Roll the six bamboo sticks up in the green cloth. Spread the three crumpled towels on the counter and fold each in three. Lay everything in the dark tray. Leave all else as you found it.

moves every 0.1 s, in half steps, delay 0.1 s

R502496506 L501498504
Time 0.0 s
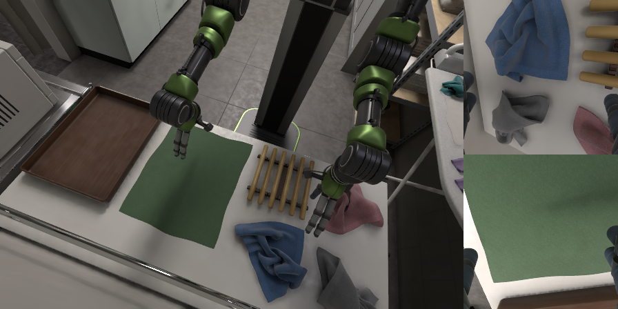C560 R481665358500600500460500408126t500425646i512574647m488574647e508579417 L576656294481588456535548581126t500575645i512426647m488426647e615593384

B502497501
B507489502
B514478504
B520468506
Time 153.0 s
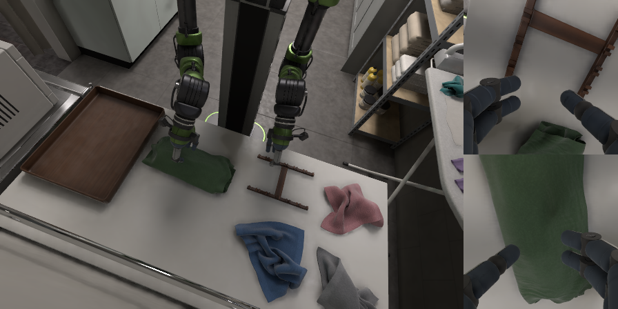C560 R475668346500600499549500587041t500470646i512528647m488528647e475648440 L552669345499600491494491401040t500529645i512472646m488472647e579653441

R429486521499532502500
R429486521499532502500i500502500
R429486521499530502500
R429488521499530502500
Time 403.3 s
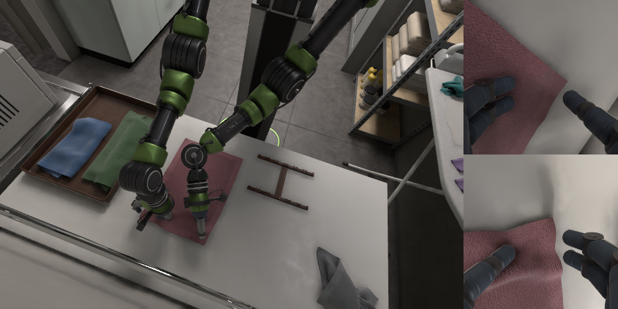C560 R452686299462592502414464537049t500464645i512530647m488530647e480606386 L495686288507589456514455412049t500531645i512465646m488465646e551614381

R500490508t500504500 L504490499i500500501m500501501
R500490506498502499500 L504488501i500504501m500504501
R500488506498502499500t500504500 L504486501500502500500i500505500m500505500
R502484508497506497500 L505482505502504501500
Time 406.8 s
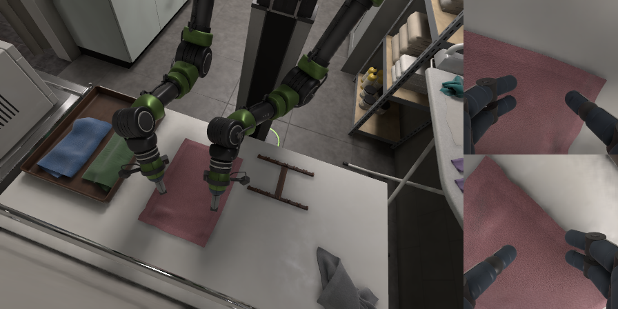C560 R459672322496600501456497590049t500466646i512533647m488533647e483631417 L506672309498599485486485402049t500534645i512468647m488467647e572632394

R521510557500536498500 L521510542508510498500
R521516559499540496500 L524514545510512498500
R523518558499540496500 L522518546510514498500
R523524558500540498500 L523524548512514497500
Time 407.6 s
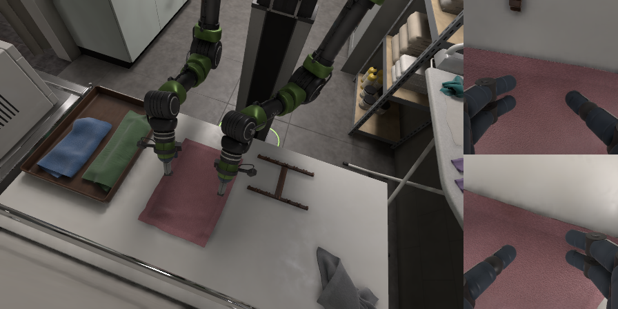C560 R466680341499600501501499600049t500466646i512533647m488533647e492640440 L513680324499600498470498405050t500534645i512467647m488467647e581637402

R515536533502522500500 L513536528510512498500
R510534524500516500500 L512536522
R506532517 L508532514504504499500
R503528512500504500500 L505528511
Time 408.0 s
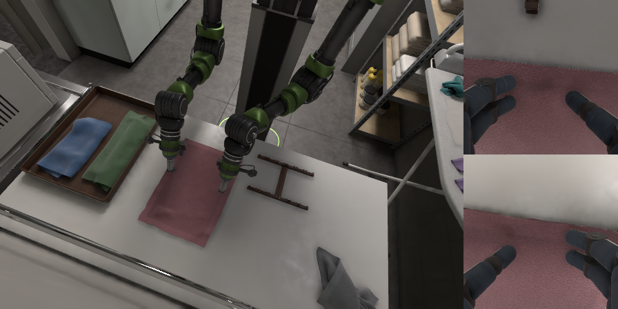C560 R468686346500600502512498599049t500466646i512533647m488533647e494641445 L515686329501600502465502406050t500534645i512467647m488467647e583638404

R503522505 L501522506
R503516503 L501516504
R502510501 L502510501
R500506502
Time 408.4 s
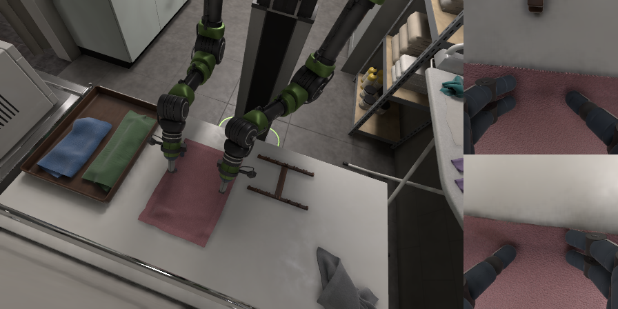C560 R468690347500600502513498599049t500466645i512533647m488533647e494641446 L515690329501600502464502407050t500534645i512467647m488467647e583638404

hold
hold
Rt500504500i500496500m500496500 Lt500496500i500504500m500504500
Rt500505500i500495500m500495500 Li500505500m500505500
Lt500495500
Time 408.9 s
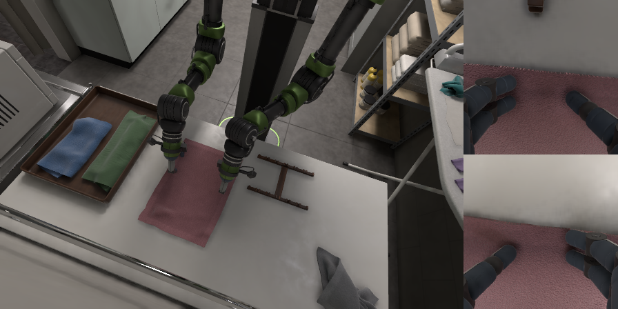C560 R468690347500600502513498599048t500467645i512532647m488532647e494641446 L515690329501600502464502407048t500533645i512468647m488468647e583638404

Rt500505500i500495500m500495500 Lt500495500i500505500m500505500
Rt500505500i500495500m500495500 Li500505500m500505500
Ri500495500m500495500 L500502502t500496500i500505500m500505500
Rt500505500i500495500m500495500 Lt500496500i500505500m500505500
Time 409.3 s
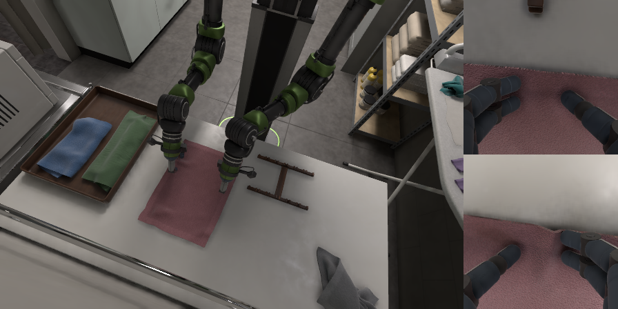C560 R468690347500600502513498599037t500472645i512526647m488527647e494641446 L515690329501600502464502407038t500528645i512473647m488473647e583638404

Rt500505500i500495500m500495500 Lt500496500i500505500m500505500
Ri500495500m500495500 Lt500496500i500505500m500505500
Rt500504500i500495500m500495500 Lt500496500i500505500m500505500
Rt500504500i500495500m500495500 Lt500496500i500505500m500505500
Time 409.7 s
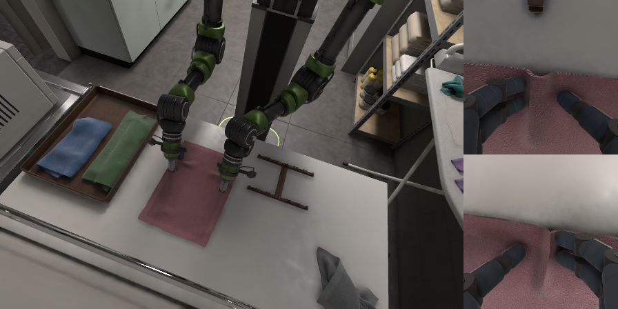C560 R468690347500600502513498599026t500477645i512521646m488521647e494641446 L515690329501600502464502407027t500524645i512479646m488479647e583638404

Rt500504500i500495500m500495500 Lt500496500i500504500m500505500
Rt500504500i500495500m500495500 Lt500496500i500504500m500505500
Rt500504500i500495500m500495500 Lt500496500i500504500m500505500
Rt500504500i500495500m500495500 Lt500496500i500504500m500505500
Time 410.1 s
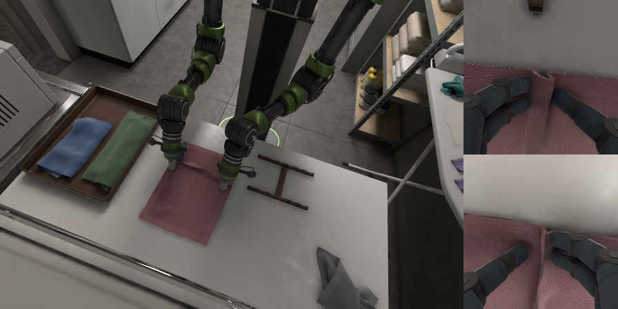C560 R468690347500600502513498599018t500481645i512516646m488516647e494641446 L515690329501600502464502407019t500520645i512483646m488484647e583638404

Rt500504500i500495500m500495500 Lt500496500i500504500m500505500
Rt500504500i500495500m500495500 Lt500496500i500504500m500505500
Rt500504500i500495500m500494500 Lt500496500i500504500m500505500
Rt500504500i500495500m500494500 Lt500496500i500504500m500505500
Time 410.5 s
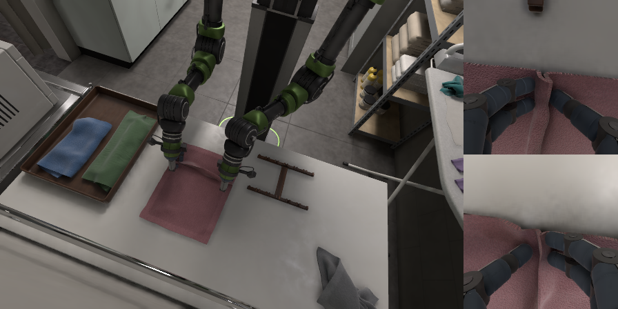C560 R468690347500600502513498599011t500484645i512511647m488512647e494641446 L515690329501600502464502407012t500516645i512487646m488488647e583638404

Rt500505500i500495500m500494499 Lt500495500i500505500m500506500
Rt500505500i500494500m500493499 Lt500499500i500505500m500507499
Rt500500499i500494499m500493499 Li500506500m500502499
Rt500500499i500493499m500494499 Lt500500499i500507499
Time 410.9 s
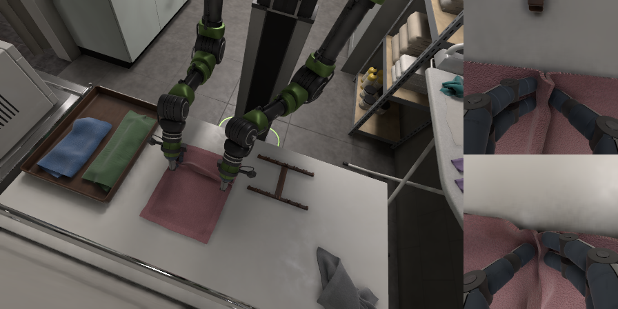C560 R468689347500600502513498599005t500485646i512508648m488508647e494641446 L515689329501600502464502407010t500517646i512489647m488489648e583638404

Ri500492499m500493499 Li500507499
Ri500498499m500498499 Li500507499
Rt500507498i500494497m500495497 Li500507499
Rt500514495i500491495m500491495 Lt500497499i500504498m500503499
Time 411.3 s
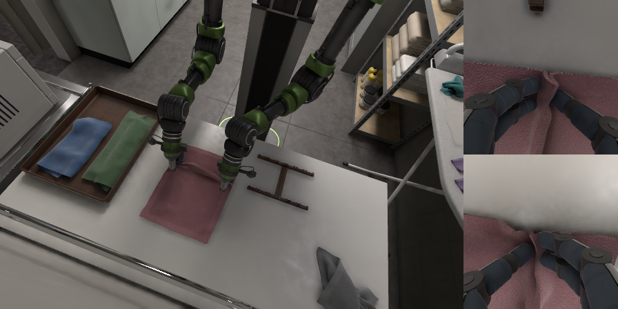C560 R468689347500600502513498599005t500483646i512505648m488505647e494641446 L515689329501600502464502407009t500518646i512493648m488489647e583638404

Rt500517493i500487494m500487494 Lt500491496i500507496m500507497
Lt500485494i500511494m500512495
Rm500488495 Lt500484493i500513494m500513495
Ri500489495 Lt500485494
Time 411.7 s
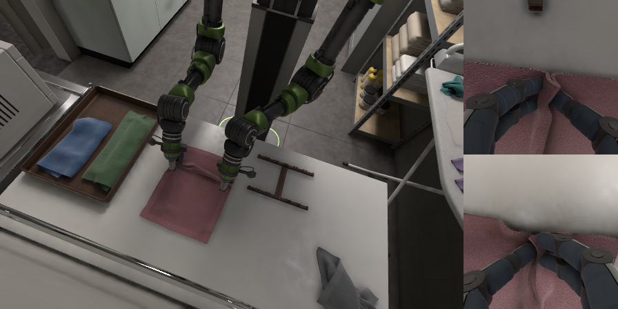C560 R468690346500600502513498599001t500486645i512504646m488504646e494641446 L515690329501600502464502407005t500515644i512494647m488492646e583638404

hold
hold
R500498502 L502498501
R500492502 L502492501
R500482502 L502482501
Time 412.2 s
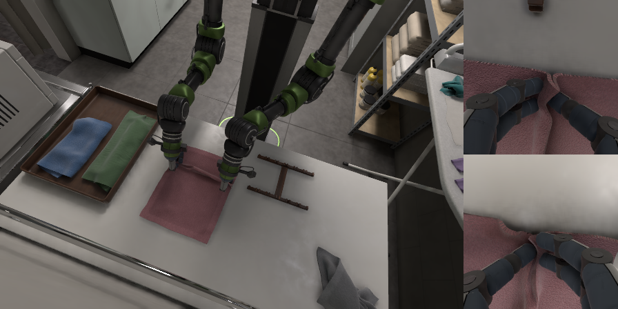C560 R468689347500600502513498599000t500487645i512504646m488504646e494641446 L515689329501600502464502407003t500514644i512494647m488493646e583638404

R499472502500498500500 L502472501
R499458502498498500500 L500458502498500500500
R499446502 L501446504
R497436505 L500436506498498500500
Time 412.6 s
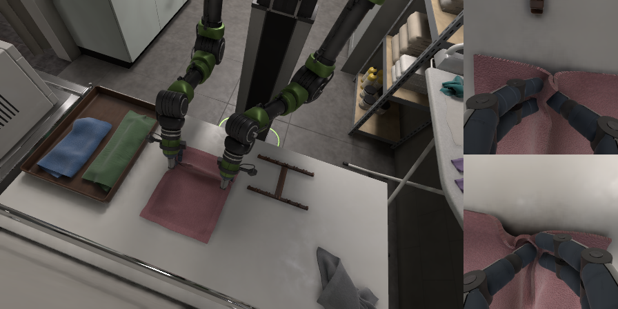C560 R468683347500600501512499599000t500487644i512503646m488504646e494641446 L515683329501600502464502407003t500514644i512494647m488493646e583638404

R498430507 L498432509498496500500
R498428507 L498428509
R498428507498498500500 L499428511500496500500
R498428509 L499426511500496500500
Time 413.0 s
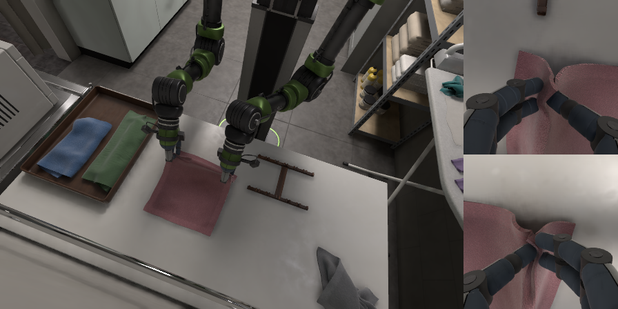C560 R467669348499600500511500599000t500487644i512503646m488504646e494641444 L514669331500600501467501406003t500514644i512494647m488493646e582637404

R499428511 L499428513
R501426510 L499426513498498500500
R501426510498500500500 L499428513
R501426510 L501426512498500500500
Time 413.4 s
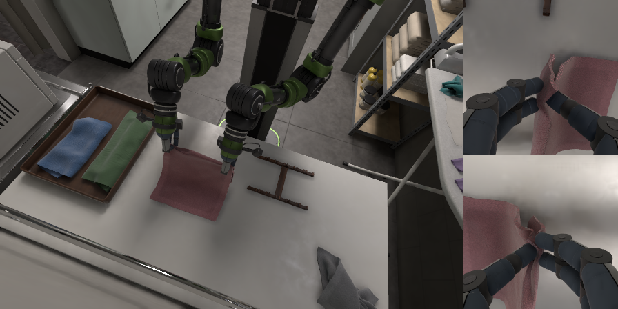C560 R467656349499600499511501599000t500487644i512503646m488504646e493640441 L514656333500600500468500405003t500513644i512494647m488493646e579637402

R501428512498500500500 L501428512498500500500
R502428514498500500500 L502428514498500500500
R503428514 L502430514498500500500
R504432515498500500500 L502432514498500500500
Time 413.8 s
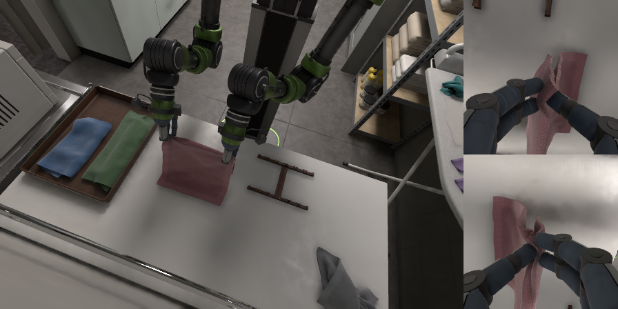C560 R467645351499600498511502599000t500487644i512503646m488504646e491639437 L514645335499600499468498405003t500513644i512494647m488493646e576635400

R503438514 L503438514498500500500
R501448512498500500500 L503448512498500500500
R502458510 L502456510
R502470508 L502468508
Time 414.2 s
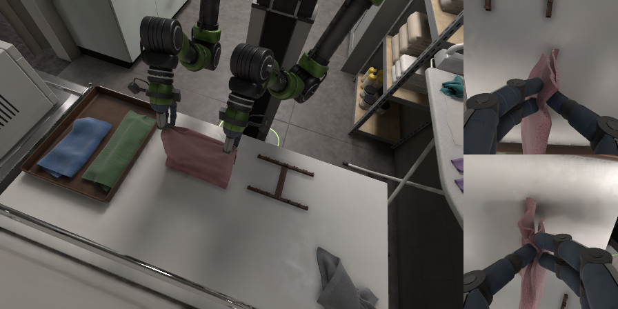C560 R467636353499600497511503599000t500487644i512503646m488504646e490638433 L514636336499600497468497405003t500513644i512494647m488493646e573634398

R502480508 L503480505
R501488506 L503490503
hold
hold
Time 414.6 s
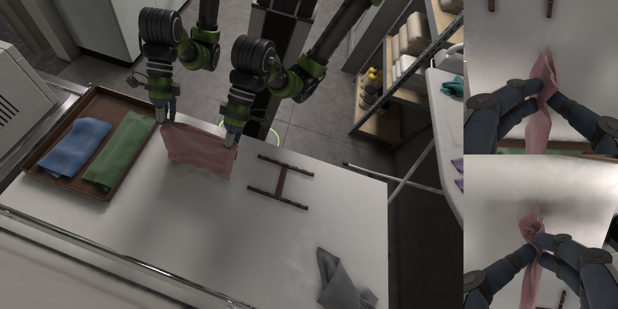C560 R467633353499600497511503599000t500487644i512503646m488504646e489638432 L514633337499600497468497405003t500513644i512494647m488493646e572633398

hold
hold
hold
hold
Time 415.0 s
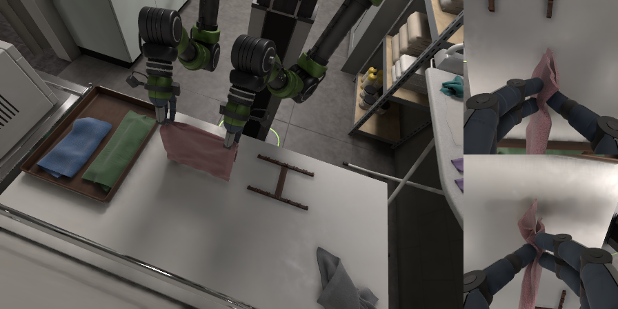C560 R467633353499600497511503599000t500487644i512503646m488504646e489638432 L514633337499600497468497405003t500513644i512494647m488493646e572633398

hold
hold
hold
hold
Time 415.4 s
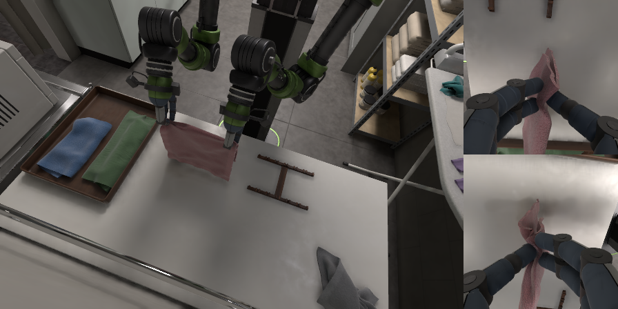C560 R467633353499600497511503599000t500487644i512503646m488504646e489638432 L514633337499600497468497405003t500513644i512494647m488493646e572633398

hold
hold
hold
hold
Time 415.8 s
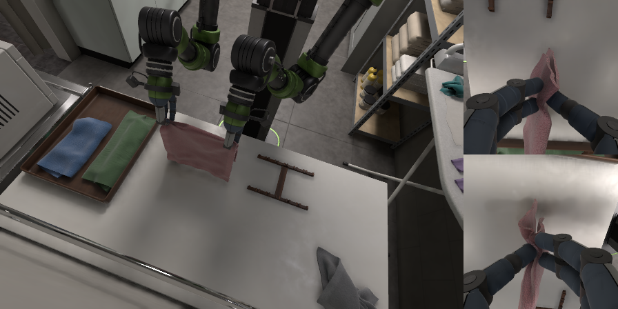C560 R467633353499600497511503599000t500487644i512503646m488504646e489638432 L514633337499600497468497405003t500513644i512494647m488493646e572633398

hold
hold
hold
hold
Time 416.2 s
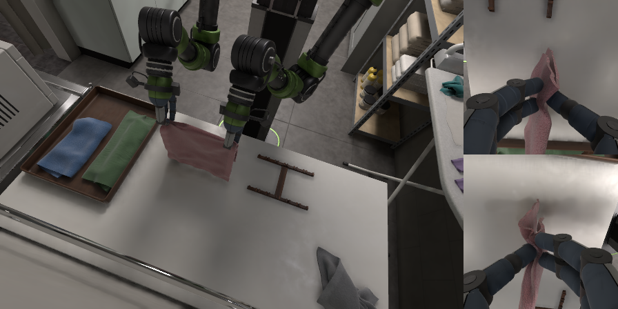C560 R467633353499600497511503599000t500487644i512503646m488504646e489638432 L514633337499600497468497405003t500513644i512494647m488493646e572633398

hold
hold
hold
hold
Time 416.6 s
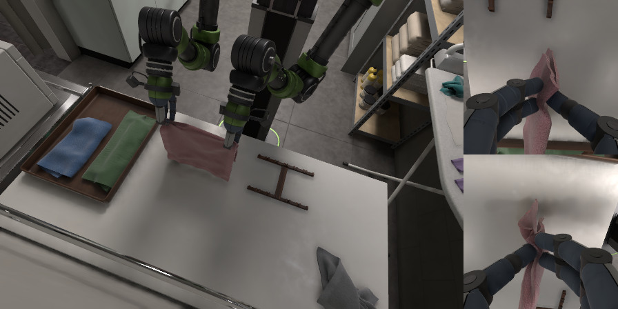C560 R467633353499600497511503599000t500487644i512503646m488504646e489638432 L514633337499600497468497405003t500513644i512494647m488493646e572633398

hold
hold
hold
hold
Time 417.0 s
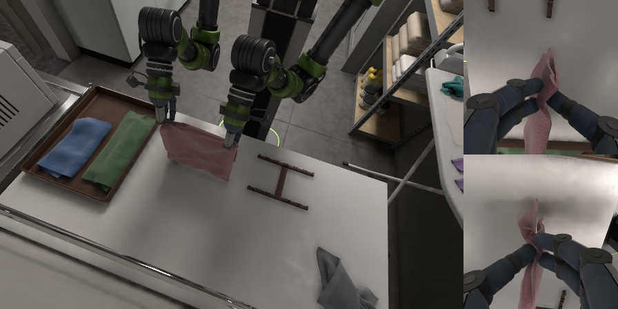C560 R467633353499600497511503599000t500487644i512503646m488504646e489638432 L514633337499600497468497405003t500513644i512494647m488493646e572633398

hold
hold
hold
hold
hold
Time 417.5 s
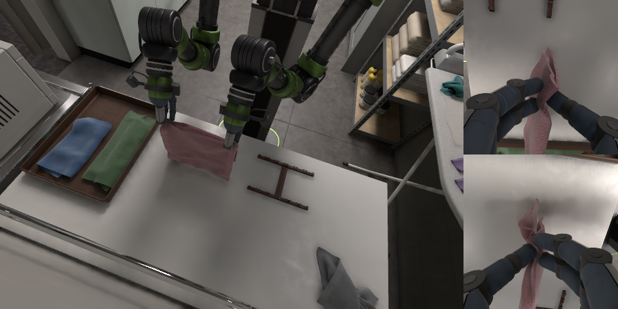C560 R467633353499600497511503599000t500487644i512503646m488504646e489638432 L514633337499600497468497405003t500513644i512494647m488493646e572633398

hold
hold
hold
hold
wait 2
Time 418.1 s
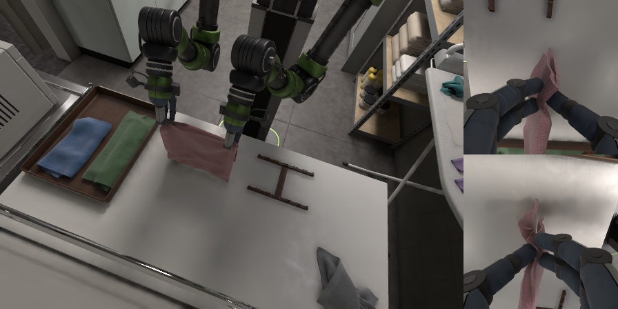C560 R467633353499600497511503599000t500487644i512503646m488504646e489638432 L514633337499600497468497405003t500513644i512494647m488493646e572633398

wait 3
R501498496 L501498498
R498498490 L498498490
R495498479 L495498479
R491500471 L490498470
R488500462 L488500462
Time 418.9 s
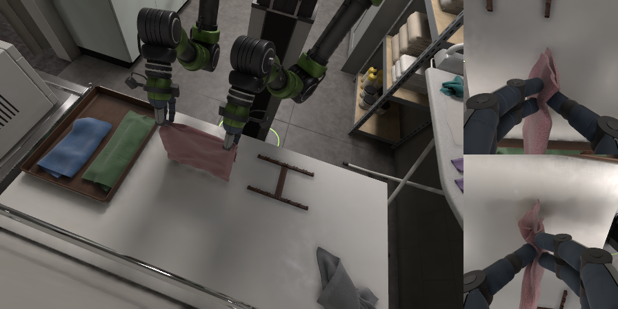C560 R466633351499600497511503599000t500487644i512503646m488504646e489637429 L513633335499600497468497405003t500513644i512494647m488493646e570632396

R487502456 L487502456
R487510456498502500500 L487512456
R488522460 L488522460
R489530464 L491530463
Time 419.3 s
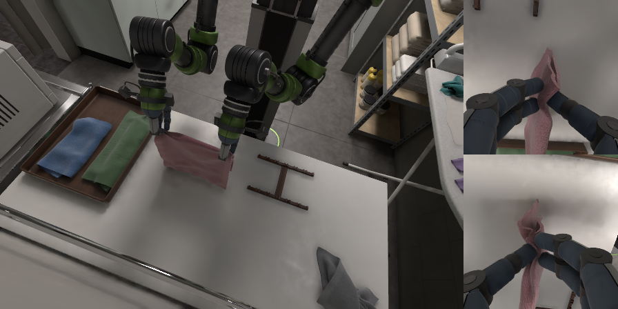C560 R464634343499600497511503599000t500487644i512503646m488504646e487635425 L510635327499600498467498405003t500513644i512494647m488493646e568630392

R489532464 L491534465
R489534466498502500500 L489534466
R489534466 L489536466
R490536468500502500500 L489536466
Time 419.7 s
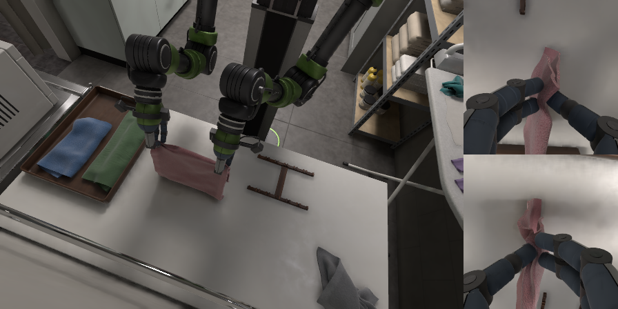C560 R461641336499600497512504599000t500487644i512503646m488504646e487634423 L508641319499600498468498405003t500513644i512494647m488493646e568629390

R490536468500502500500 L492538467
R490538468 L492538469
R490538470498504500500 L492538469
R490538470 L490538470
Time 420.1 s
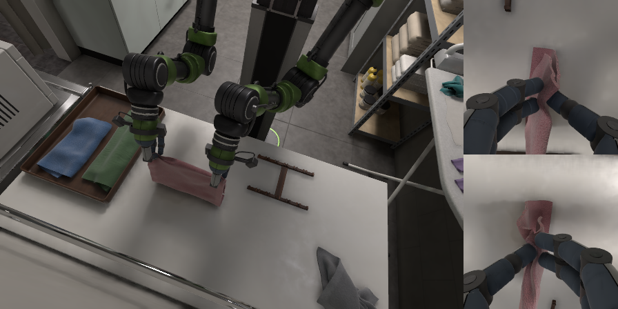C560 R459648329499600497514503599000t500487644i512503646m488504646e486633422 L506649313499600498468498405003t500513644i512494647m488493646e568628388

R490538470 L490538470
R490538468 L490538468
R490538468 L492538467
R490538468 L492538467
